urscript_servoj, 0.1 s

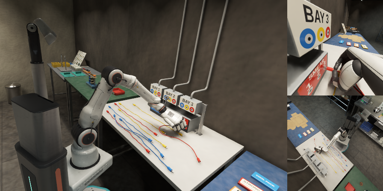R joints 19 22 106 -88 54 137, 637 -375 44, 45 -30 -84, -33 -93 15, 0, tips 25 55 154, 26 77 156, 9 62 99, -14 58 88, -31 57 80. Torso joints 372. Base. Camera -457 -654 686, 81 47 -35, 52 -85 9
servoj([0.3366, 0.3831, 1.8521, -1.5408, 0.9501, 2.3842])
rq_move(255)
set_thumb([0.025, 0.055, 0.154])
set_index([0.026, 0.077, 0.156])
set_middle([0.009, 0.062, 0.099])
set_ring([-0.014, 0.058, 0.088])
set_little([-0.031, 0.057, 0.080])
set_torso([0.372])
set_base([0.000, 0.000, 0.0000])

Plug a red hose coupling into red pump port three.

servoj([0.3353, 0.4021, 1.8254, -1.5349, 0.9528, 2.3745])
set_thumb([0.025, 0.057, 0.152])
set_index([0.027, 0.073, 0.155])
set_middle([0.009, 0.062, 0.100])
set_ring([-0.014, 0.059, 0.087])
set_little([-0.030, 0.057, 0.080])
set_base([0.000, 0.000, -0.0001])
